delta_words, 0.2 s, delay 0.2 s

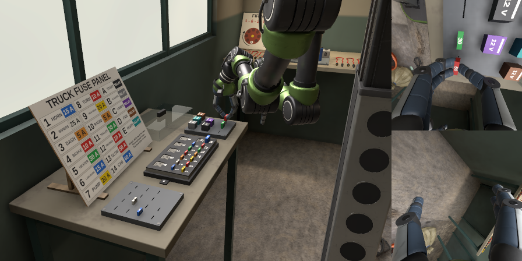R 282 571 1520, -12 78 61, -31 -61 73, 126, tips 0 -75 146, 12 74 147, -12 74 147. L 123 520 1311, 11 99 -4, -93 11 36, 3, tips 0 9 144, 12 -10 146, -12 -11 146. Base. Camera 572, 0 41 91, 100 0 0

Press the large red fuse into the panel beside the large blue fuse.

R right 0 tipaway 0i500500500m500500500 L left 9 up 35 near 13 tipaway 0 close 3t500480489i500519491m500518492
